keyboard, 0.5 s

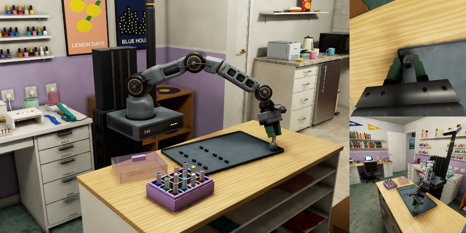R 444 537 1455, 24 90 -36, -83 0 -55, 29. Base. Camera 622, 0 30 95, 100 0 0

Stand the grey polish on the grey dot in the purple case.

> d1 f5 x29
